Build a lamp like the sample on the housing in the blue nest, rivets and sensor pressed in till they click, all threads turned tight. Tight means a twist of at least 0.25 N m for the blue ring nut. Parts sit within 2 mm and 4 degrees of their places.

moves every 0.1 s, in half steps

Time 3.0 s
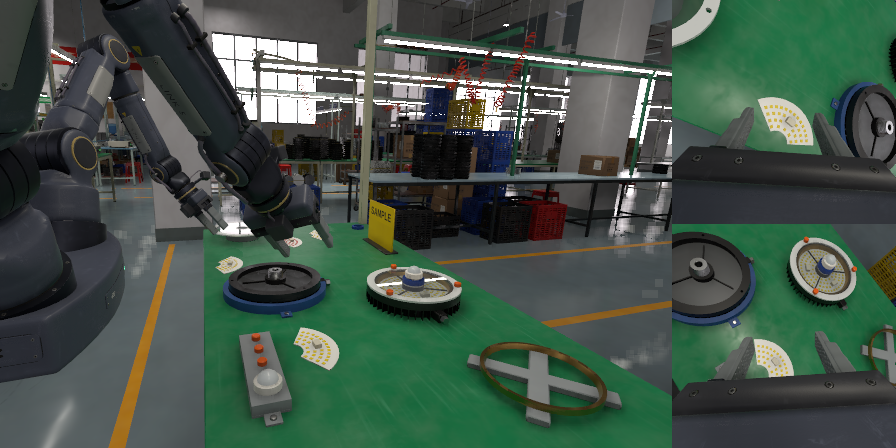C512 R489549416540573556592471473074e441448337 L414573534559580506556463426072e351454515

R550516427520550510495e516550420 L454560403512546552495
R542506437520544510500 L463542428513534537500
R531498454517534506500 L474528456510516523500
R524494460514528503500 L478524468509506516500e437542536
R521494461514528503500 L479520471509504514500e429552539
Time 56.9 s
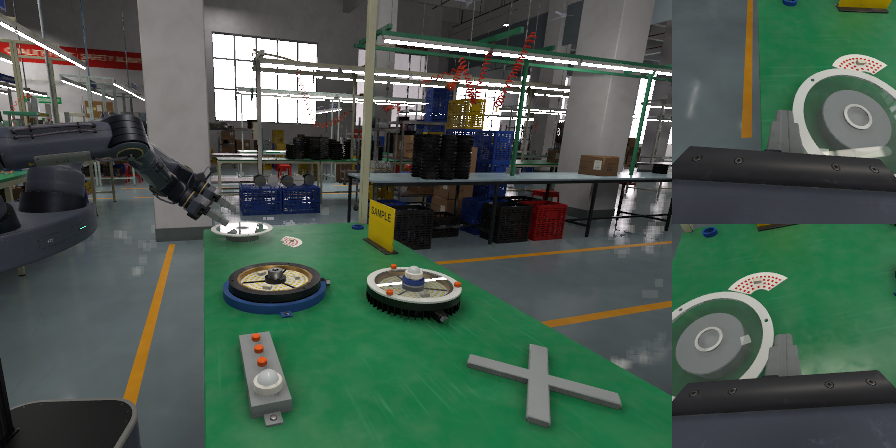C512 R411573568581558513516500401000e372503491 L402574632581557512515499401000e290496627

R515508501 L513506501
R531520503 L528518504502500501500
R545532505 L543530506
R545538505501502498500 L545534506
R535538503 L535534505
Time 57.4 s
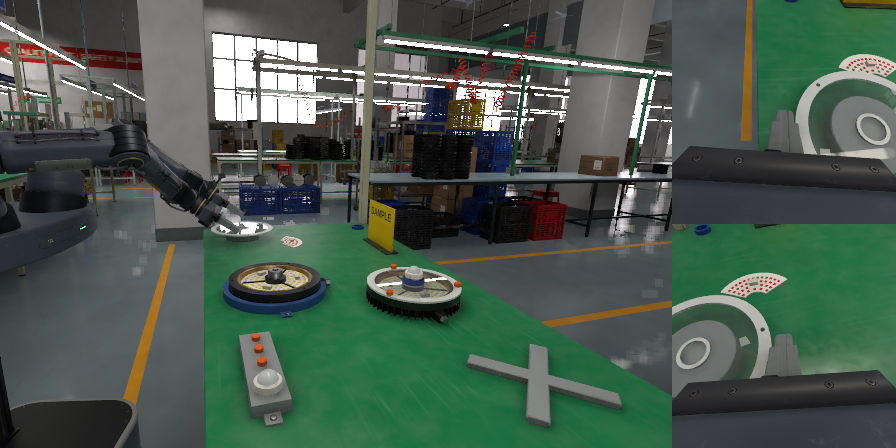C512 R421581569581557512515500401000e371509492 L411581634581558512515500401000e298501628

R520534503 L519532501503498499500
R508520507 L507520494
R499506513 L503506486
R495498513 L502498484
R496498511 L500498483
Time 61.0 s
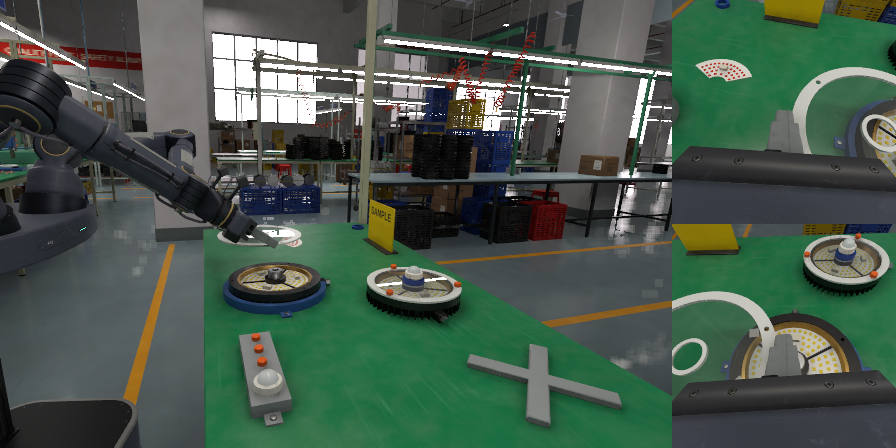C512 R465565478575557534542499409000e375488412 L439566533573557538545502411000e371511581

R529492423504488501500 L525492390498494499500e542518392
R529496425502486501500 L525496392496496499500
R531498424502488501500 L525498390497496497500
R531510431504488501500 L528508395497496497500
R529524442504490501500 L524522409496496499500
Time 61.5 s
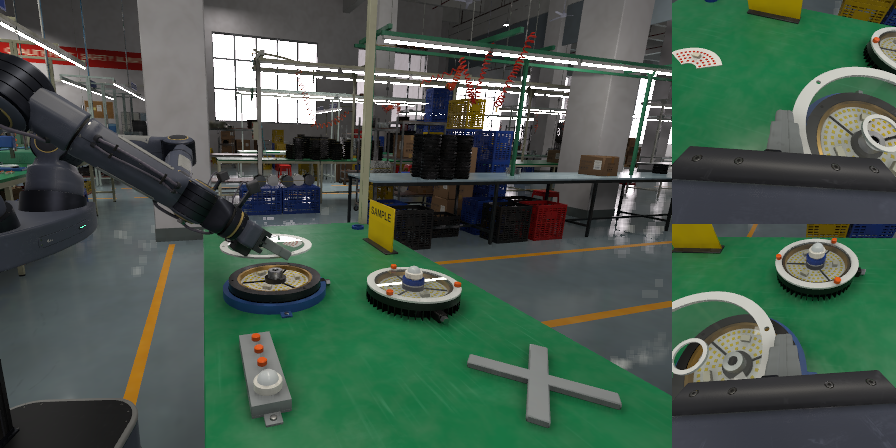C512 R475565455572557539549499413000e373487407 L446566508570557543551502414000e379515554

R517540472 L520536441496498499500
R508542501502494501500 L513538473
R497528518 L507524492
hold
hold
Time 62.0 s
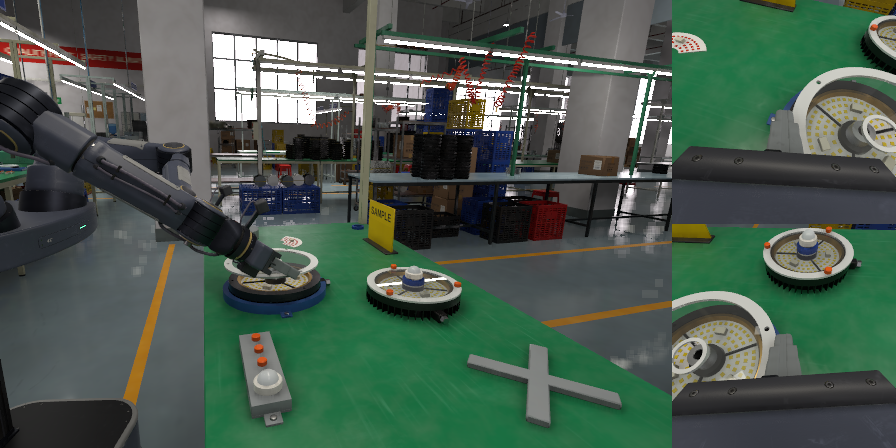C512 R479573450571557541551498414000e375495406 L449574502569557545553502415000e379519545

L502496490
hold
R493500519 L501496492
R495504524506496502500 L503498497499502497500
R497510529506494502500 L506502500501500498500
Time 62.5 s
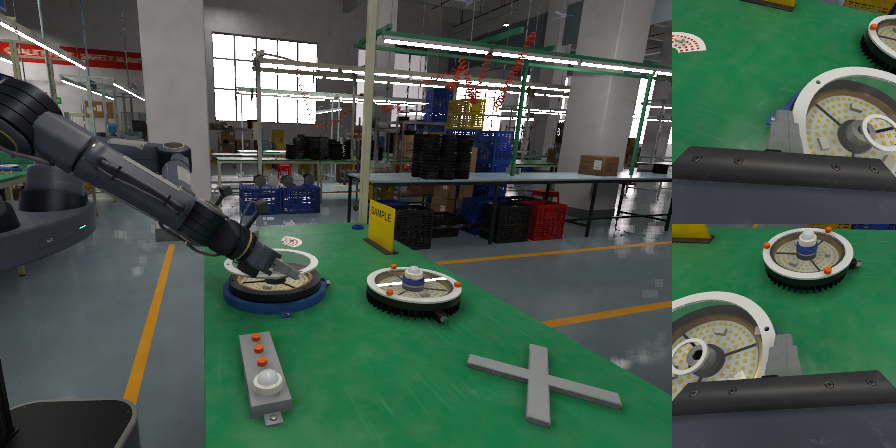C512 R480573450571557541551498414000e376495406 L449574501569557544553502415000e379520545

R499514530506494502500 L507506503
R499514530 L506508500
R496514526 L506512500
R493514523 L505514498
R490518520 L502514494
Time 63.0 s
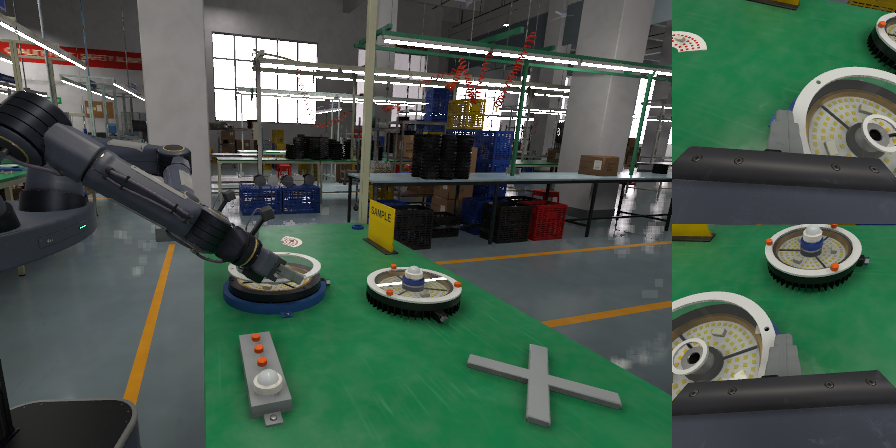C512 R481577452571557542552500414000e377500408 L450577504568557546554503416000e379522545

R491516518 L501512492
R492516516 L501512492
R492516516 L500512494
R492514514 L500512496
R493512512 L500510496
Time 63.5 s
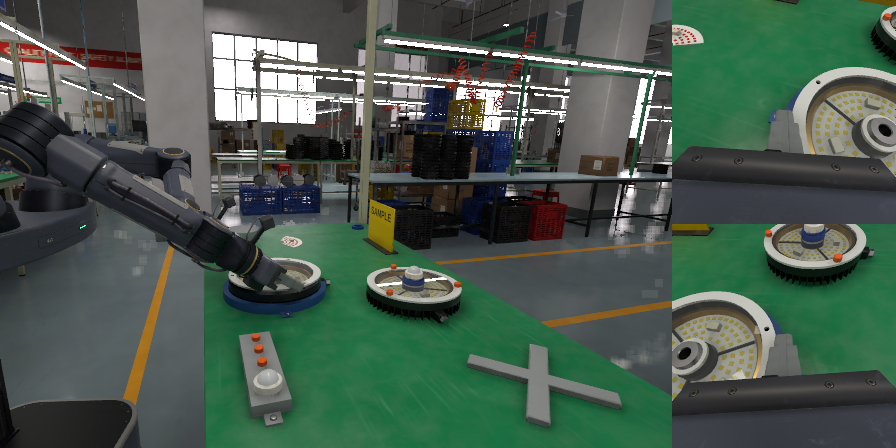C512 R482582452570557543552500414000e378503408 L450582504568557546554503416000e379524545

L500504496
hold
hold
R495498509
R495498507 L499496497
R497498503 L498496499
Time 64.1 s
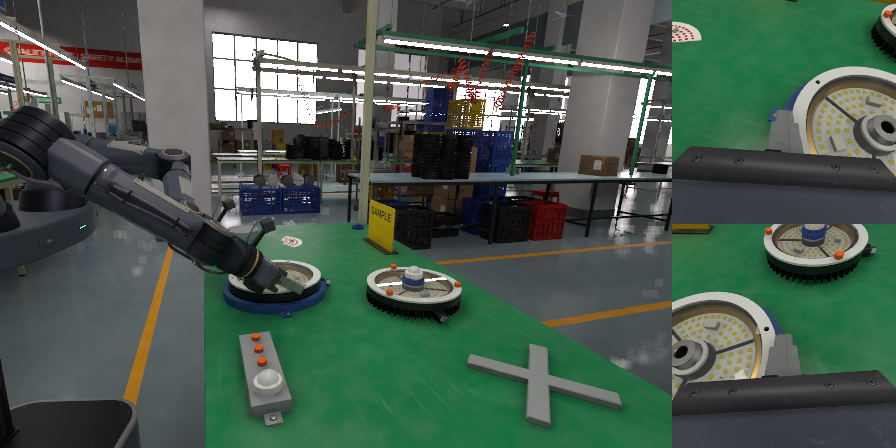C512 R482583452570557543552500415000e378505409 L450583504569557545554502416000e379524545

R498498499 L497496503
R503498493 L494496510
R505496487 L492496516
L493498512
hold
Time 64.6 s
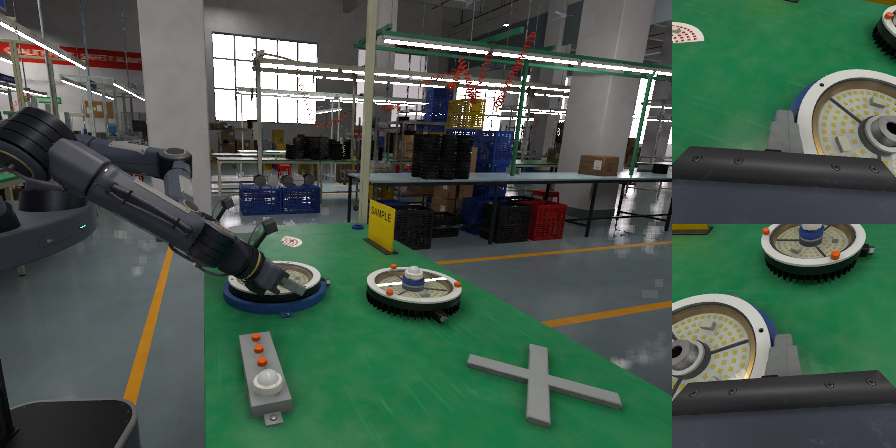C512 R483583450569557544553501415000e379505409 L449582505569557545553502415000e379524548

hold
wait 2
L497498503
L498500506
hold
L499498504
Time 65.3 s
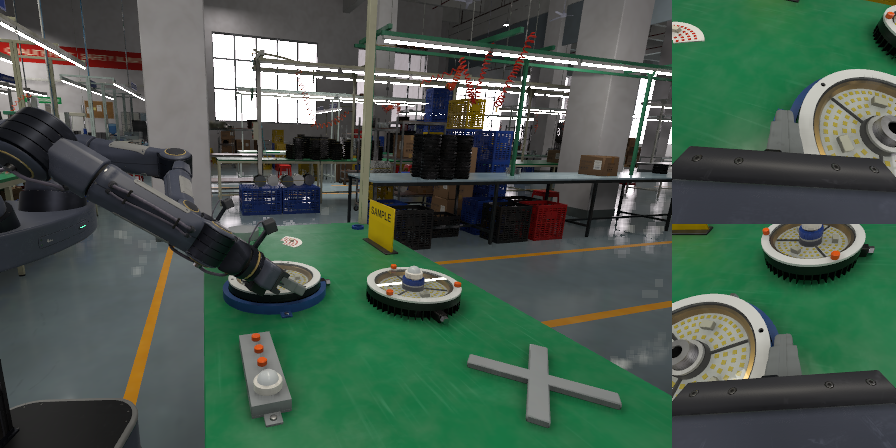C512 R483582450570557544553501415000e378505409 L449582506569557545553502415000e379524548

hold
hold
R496476500 L496478500
R491450496500502500510 L493454502
R482424480500510500507 L486426508500502500500
R472418457500522500515 L478414519500506500510
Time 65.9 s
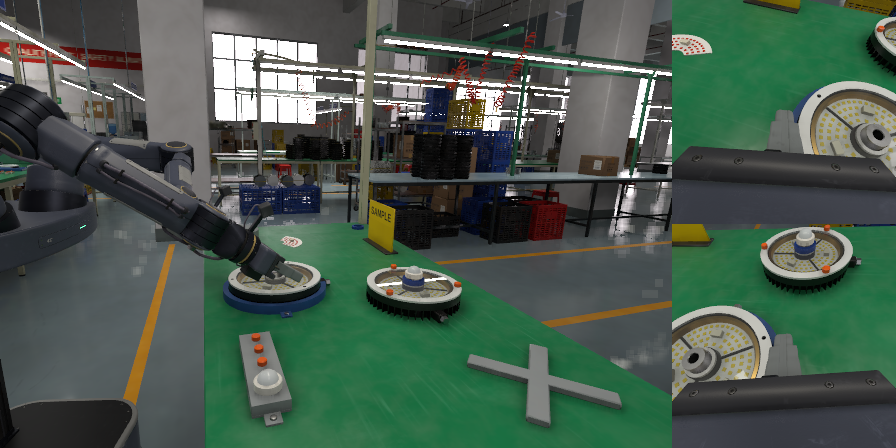C512 R481572447572557541549501413000e376497407 L447572507570557544552502415000e379519550

R460442425500540500500 L468422545500512500509e493454581
R449474399498556499521 L458438570500518500513
R441498385498564499500e442510418 L454458585499522502500
R442504383499566497512e452518435 L453468589499524502519
R449518393499560497500e470526456 L454476592499522502500
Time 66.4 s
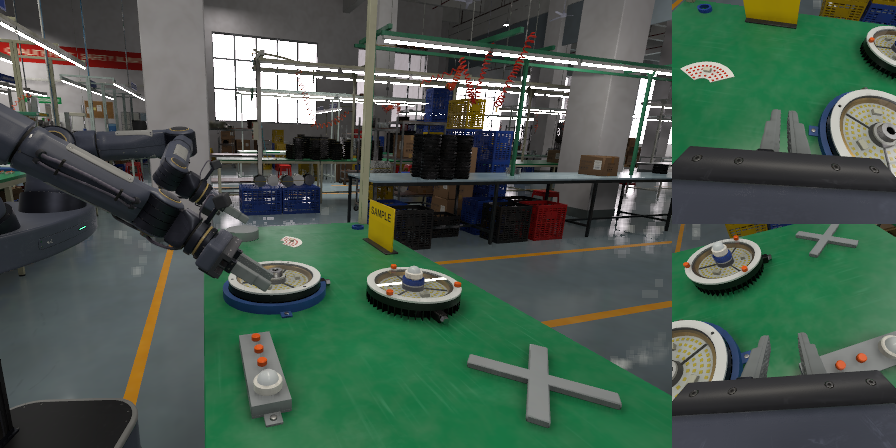C512 R469567423583556505506501400033e363491390 L437560523575557532538502408008e373508577

R460532410498550499500 L454476592500522500517
R477546442500532500500 L452474591500522500500
R496544477500514500500 L451474588499524502506
R503530493 L453474589499524502500
L453474589497522501506e380456595
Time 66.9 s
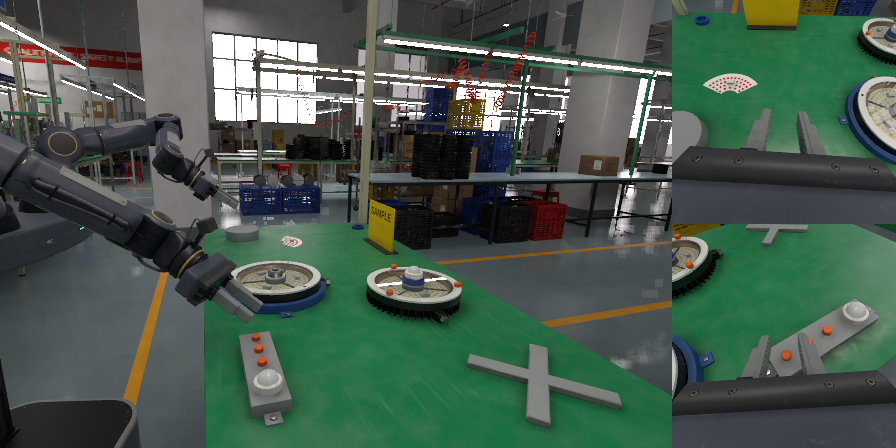C512 R465577410581556484481500402033e361499386 L424553548580558514516501401037e350496606

L450474590497522501500e370456581
L452474586500522500505e366452564
L454474587500522500500e362446546
L456476580500522500503
L466480562500518500500
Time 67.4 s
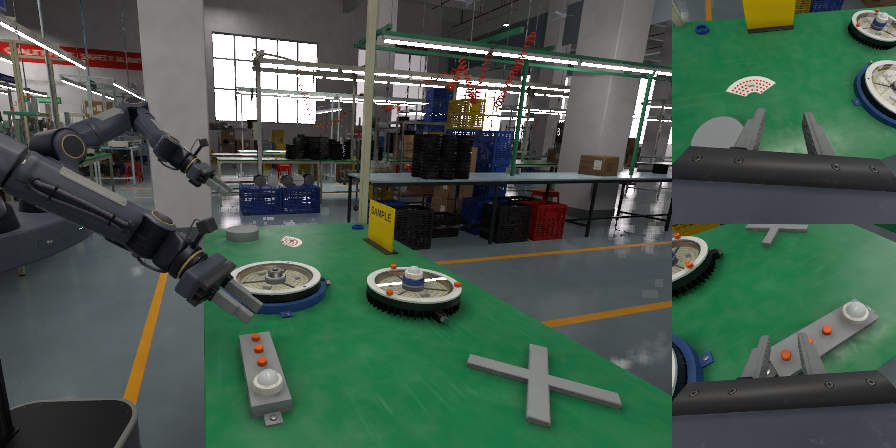C512 R465577410581556484481500402033e362499386 L413546569581559498497501400045e316483621

L474486546500512500500
L487492523
L495498509500502500500
hold
hold
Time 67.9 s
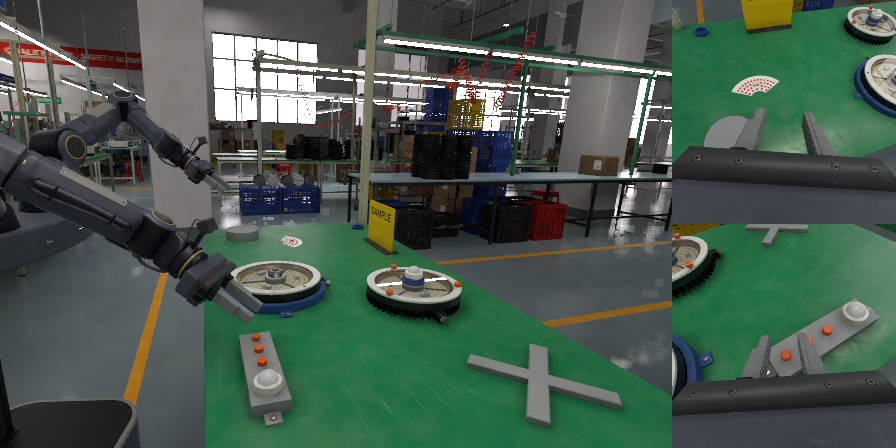C512 R465577410581556484481500402033e362499386 L410545574581559495493501400045e307478620

R503518499500502500495
R507536498500502500494 L498498499
R507548498
R504540500
R500526500
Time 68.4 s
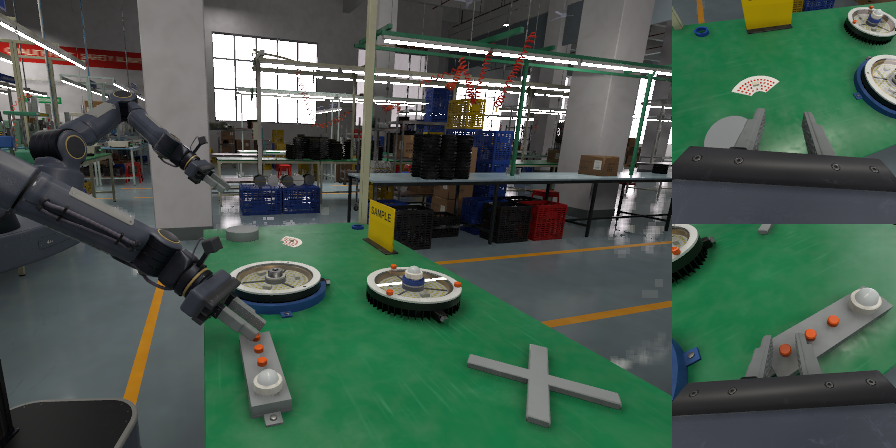C512 R466586410581556484480500402027e364507387 L410545574581559495493501400045e307478620

hold
hold
R498496499499500497473
hold
R498500499500500500500
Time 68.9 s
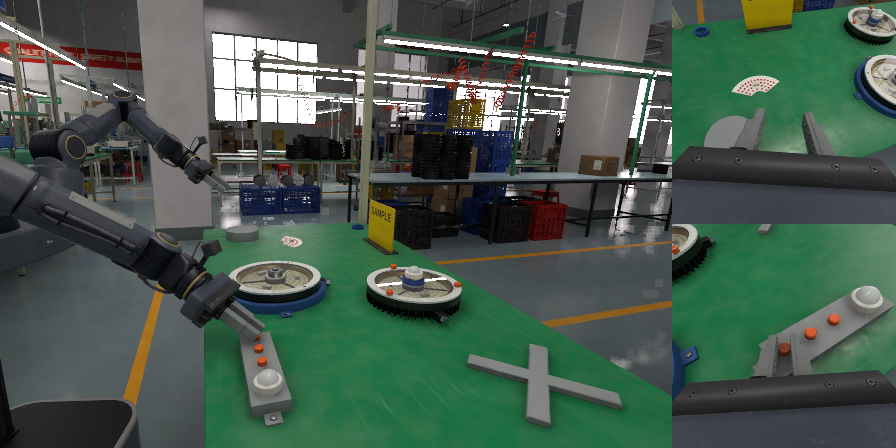C512 R466586410582555483480500402014e364509386 L410545574581559495493501400045e307478620

hold
hold
hold
R497478501
R497456501
R502426511500496500500
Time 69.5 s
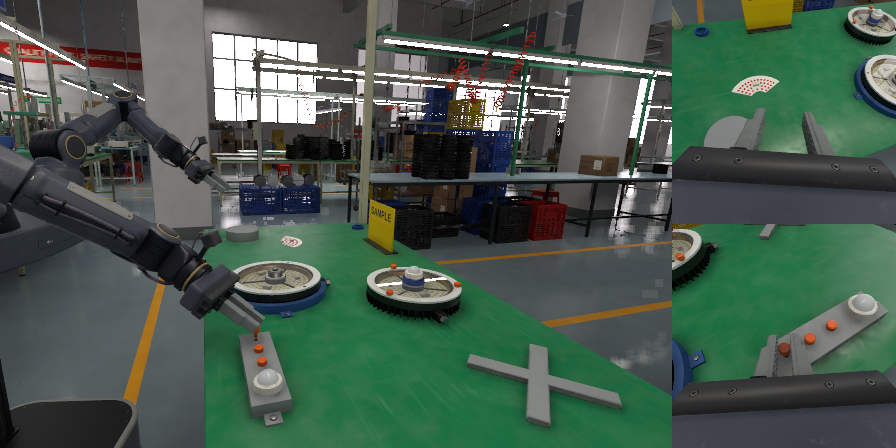C512 R466581410581556484480500402014e363505387 L410545574581559495493501400045e307478620

R504416527500490500500
R510428562500480500500
R517448590500470500500
R522470609500466500500
R523480614500464500500
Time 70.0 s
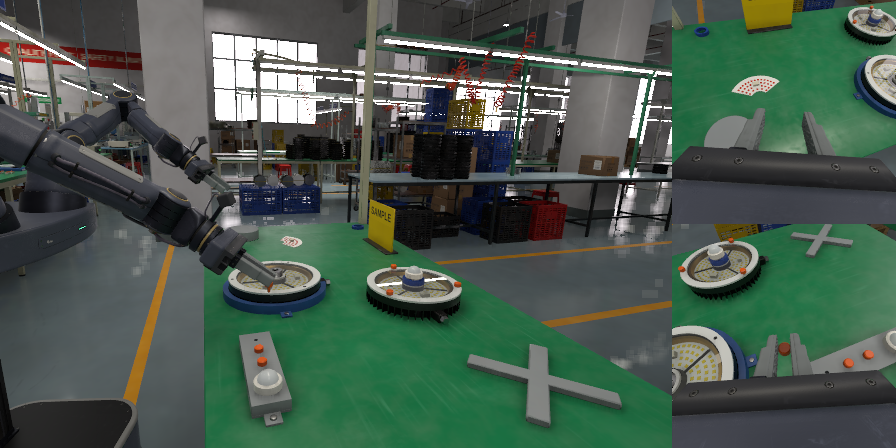C512 R471567430583556502502500400014e365493392 L410545574581559495493501400045e307478620

R520486619500462500500
R521490613500462500500
R521502602501466498500
R519520589501472498500
R515536555500484500500
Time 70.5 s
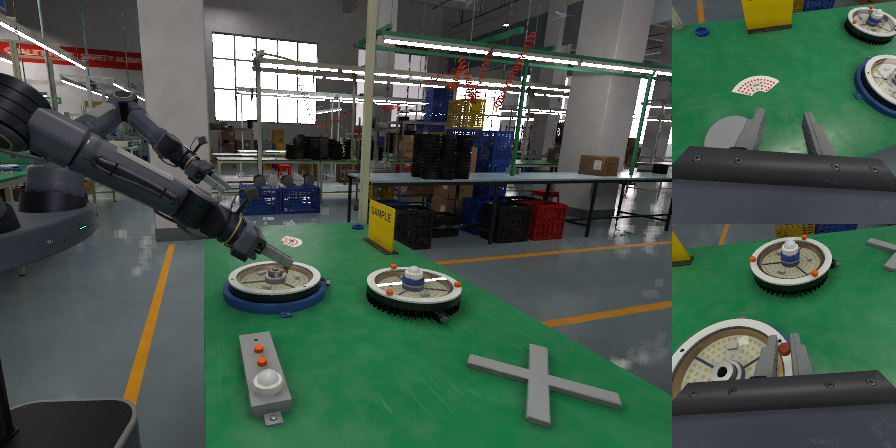C512 R476568455580556524529500404014e373494404 L410545574581559495493501400045e307478620

R510538523
R503524503500498500500
hold
hold
R498498499
R502500501
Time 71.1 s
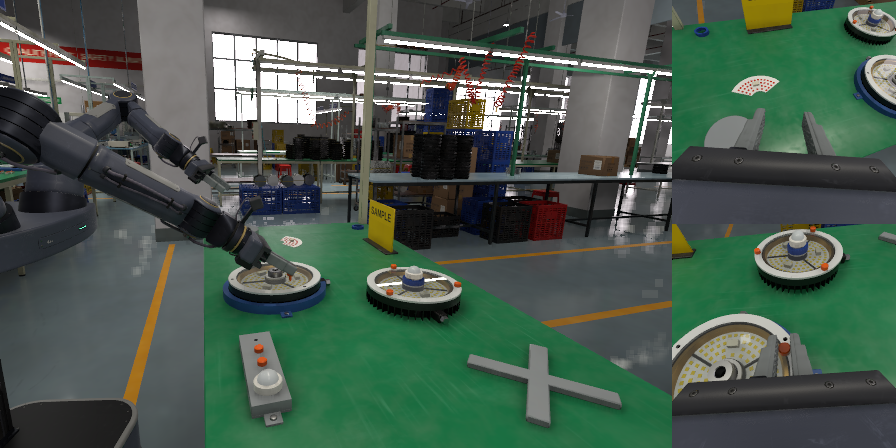C512 R477573458579556527532500405014e376498405 L410545574581559495493501400045e307478620

R517504506
R532508510502500501500
R538516513
R531522510
R514520503
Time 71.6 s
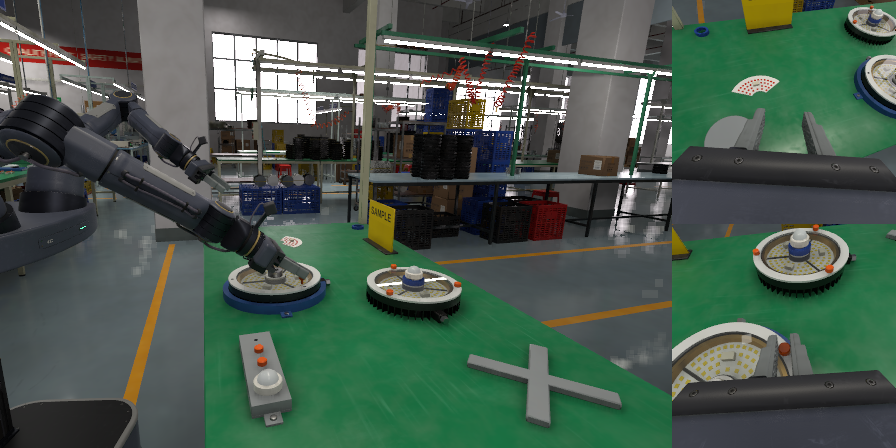C512 R484577460578556527532501405014e380501414 L410545574581559495493501400045e307478620

R503512499
R497510497
R496510499
R498508499
hold
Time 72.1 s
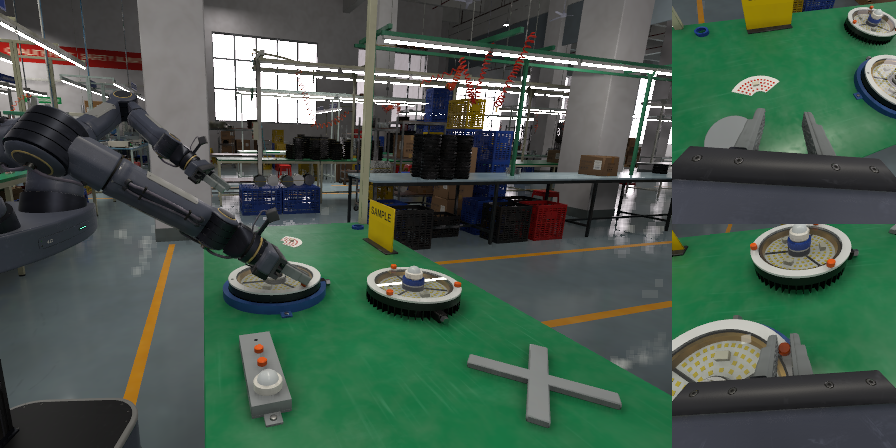C512 R485580460578556527532500405014e380504414 L410545574581559495493501400045e307478620

hold
hold
R498508499
R498518499
R496524499
R496530499
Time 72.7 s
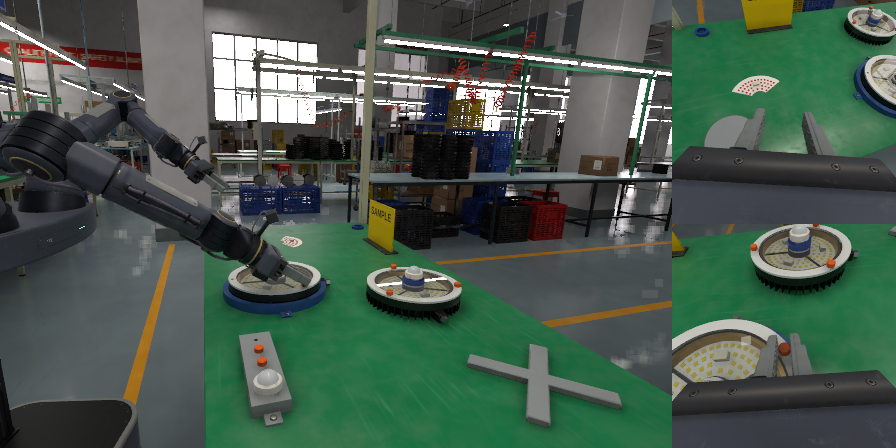C512 R485580460579555527532500405014e380507413 L410545574581558495493501400045e307478620

R496530499
hold
hold
R498518499
R496506499
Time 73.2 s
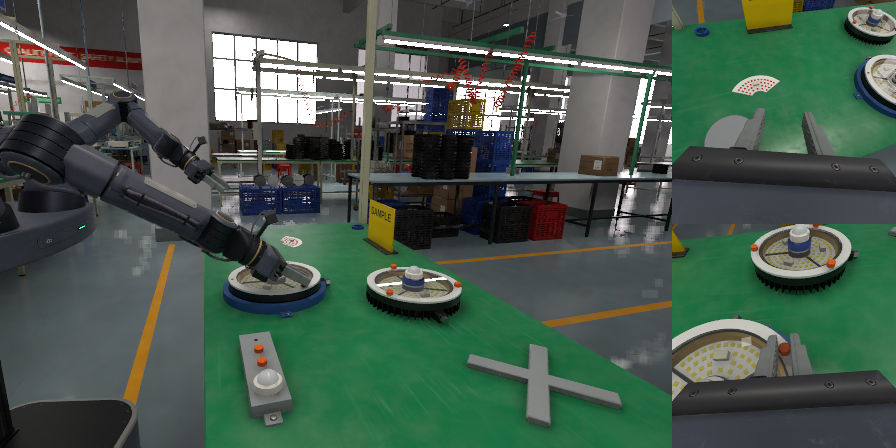C512 R485580460579555527532501405014e380508413 L410545574581559495493501400045e307478620

R498500499
R498496499
R498494499
hold
hold
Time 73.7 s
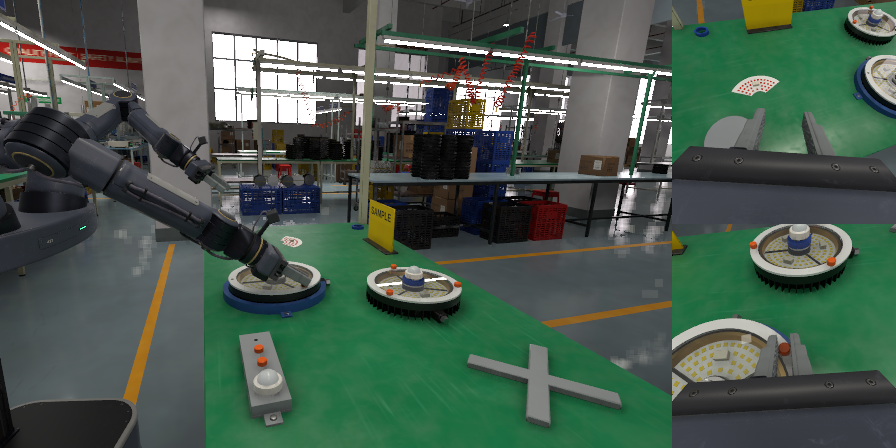C512 R485581460578556527532501405014e381505414 L410545574581559495493501400045e307478620

R498494499500500500516
hold
hold
hold
hold
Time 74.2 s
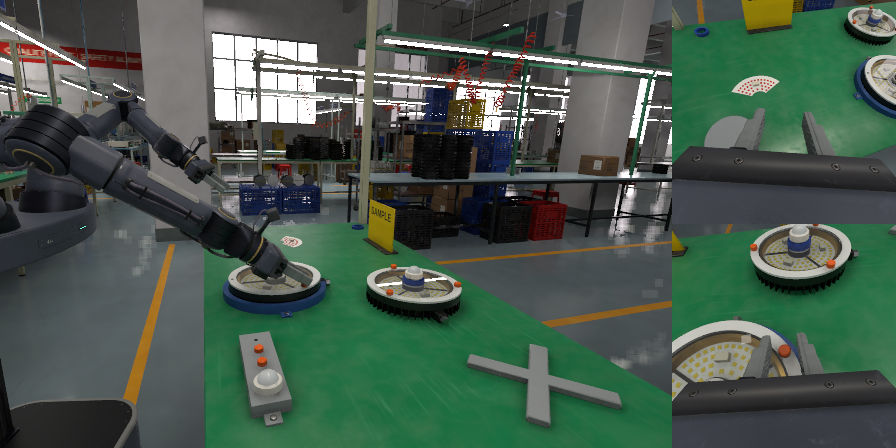C512 R485580460578556527532501405030e381504414 L410545574581559495493501400045e307477620

hold
R496490499
R493470497
R489444489501502498500
R482426474500506500500
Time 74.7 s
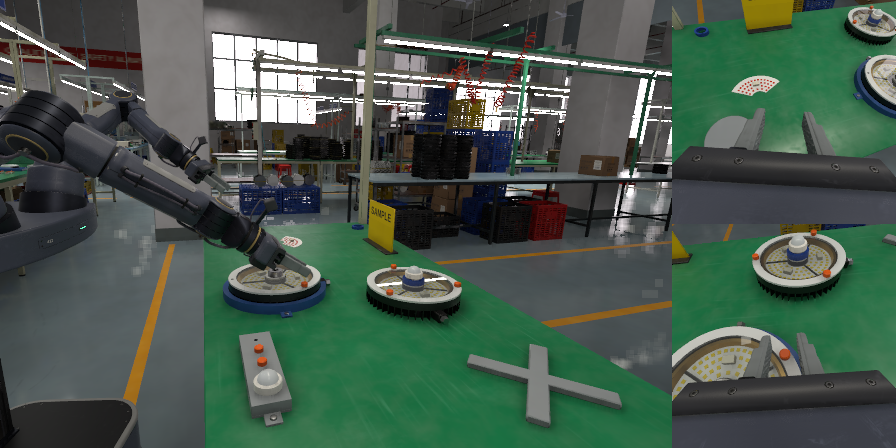C512 R484572459579556526531501405030e379499414 L410545574581559495493501400045e307478620

R475430448500512500500
R469452419500520500500
R466484395500526500500
R465500386500528500500e462498436
R467508386500528500503
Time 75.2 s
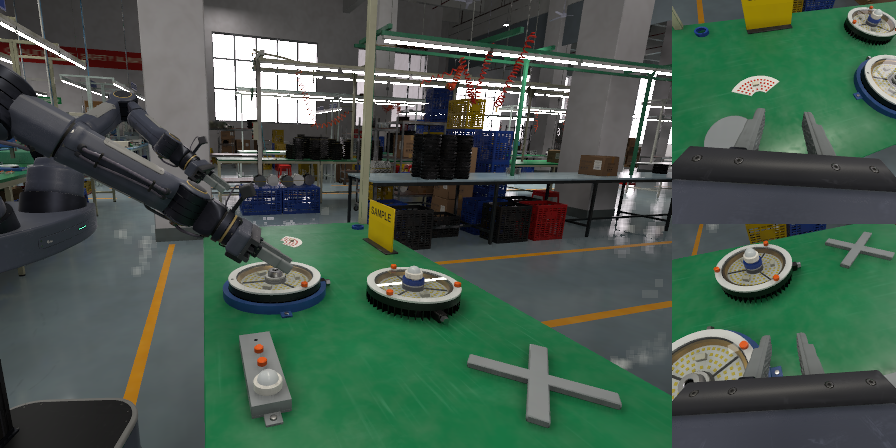C512 R476565436582556510512500401030e370489401 L410545574581559495493501400045e307478620

R465510386500530500500
R464510388500530500500
R466508388500528500500
R468518393500528500504
R475532405500524500500
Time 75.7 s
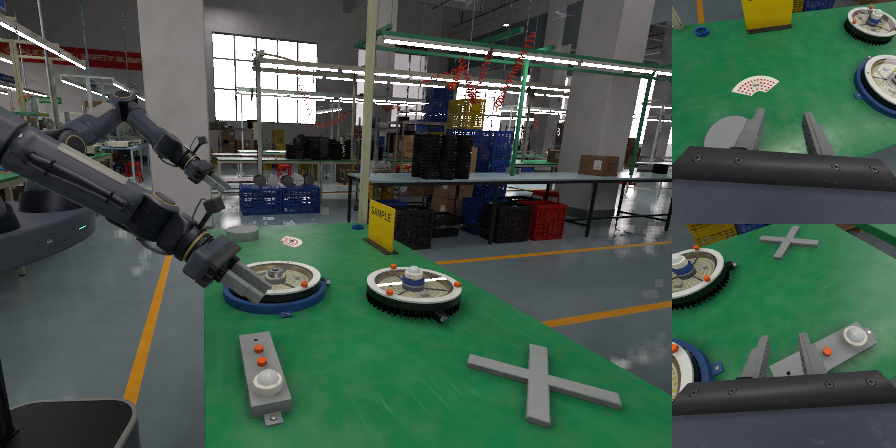C512 R469567410582556491489500401034e361491388 L410545574581559495493501400045e307478620

R485544434500518500500
R495546462
R502536490
R503516499
hold
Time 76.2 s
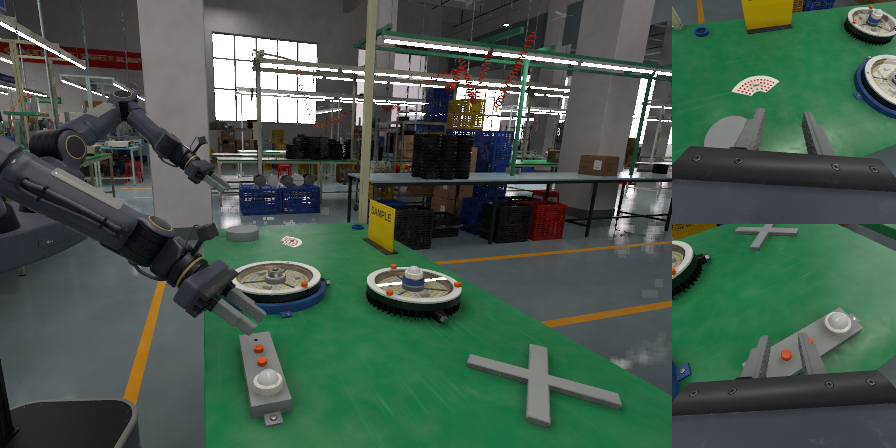C512 R468577401581556484481500402034e361499385 L410545574581559495493501400045e307478620

hold
R503516499500500500494
R507536498500500500493
R507546498
R503540499
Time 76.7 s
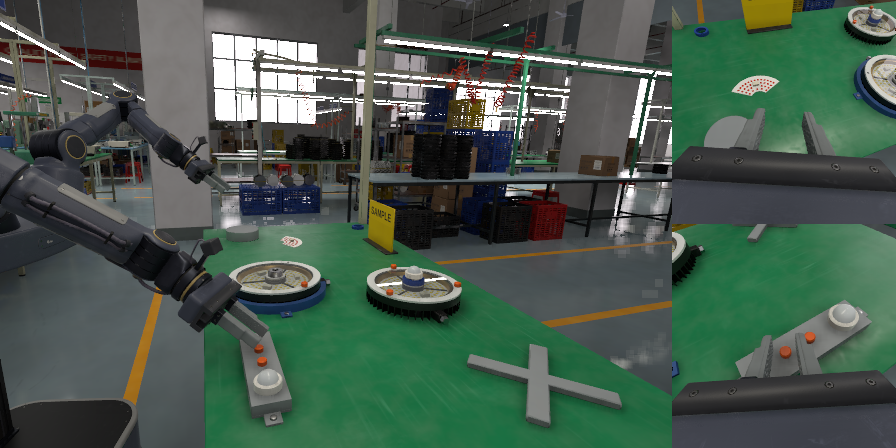C512 R469584400581556484481500402027e362505385 L410545574581559495493501400045e307478620

R500524500
R498508499
hold
R498498499500502500473
hold
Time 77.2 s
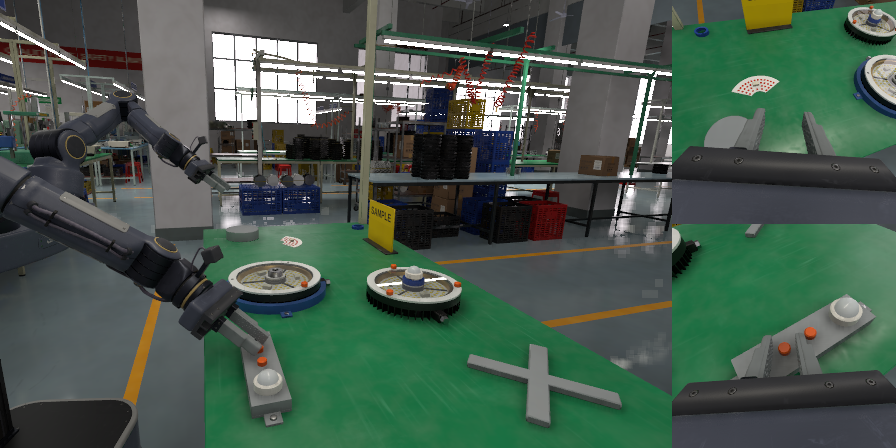C512 R469586400581556484480500402027e362508385 L410545574581559495493501400045e307478620

hold
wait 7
R498498499
hold
hold
R498476499
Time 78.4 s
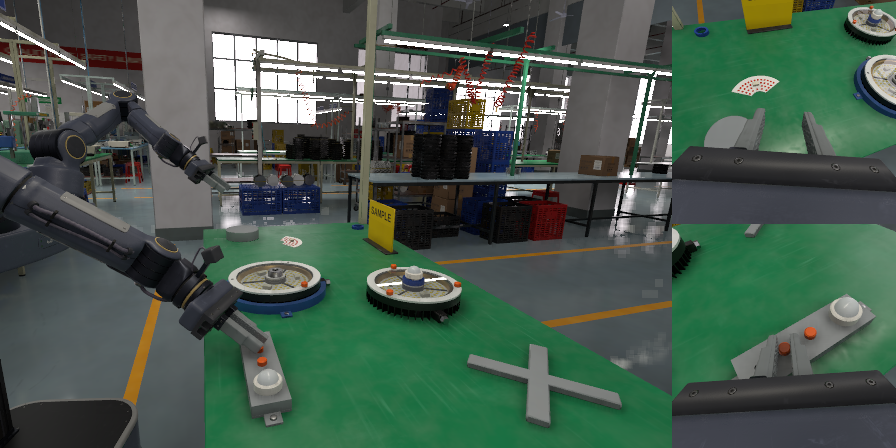C512 R469586400581556484480500402014e363508386 L410545574581559495493501400045e307478620

R497452501500498500500
R491424513500496500500
R482414530500492500500
R466428560500486500500
R452456586500480500500
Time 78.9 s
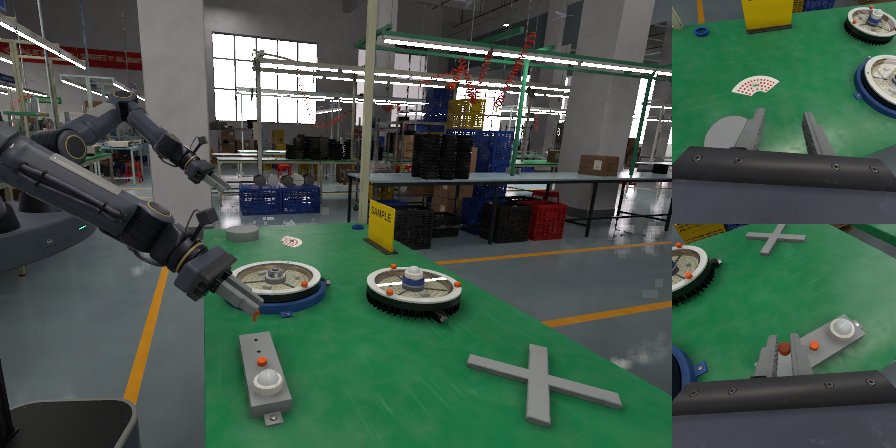C512 R467571404582556487484500401014e359493386 L410545574581559495493501400045e307478620

R444480601500478500500
R443488604500476500500
R440492606500476500500
R440492606500476500500
R440492606500476500500
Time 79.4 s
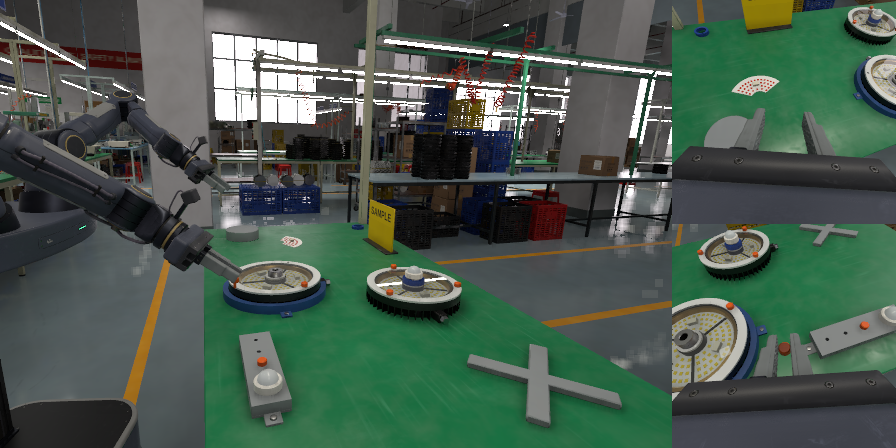C512 R451567433583556505506500400014e357489385 L410545574581559495493501400045e307478620

R439490607500476500500
R440492606500476500500
R440494606500476500500
R448508596500478500500
R458522582500480500500
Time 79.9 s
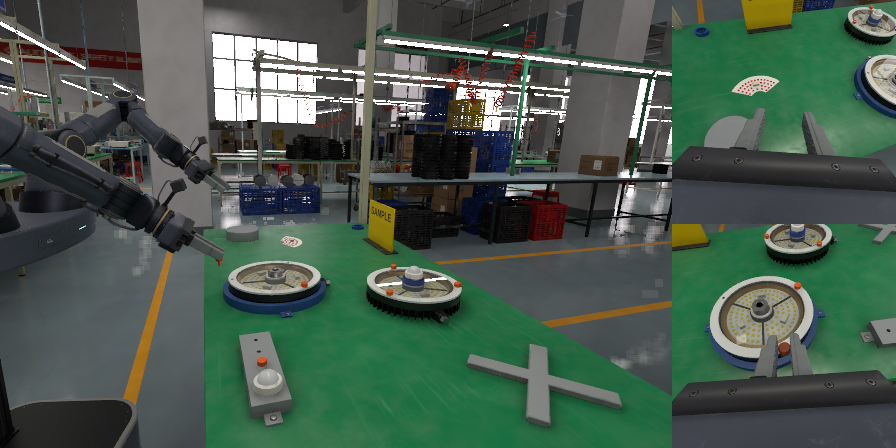C512 R438565458580556520525499403014e361490388 L410545574581559495493501400045e307478620

R475536553502486501500
R493540523
R502528505
hold
hold
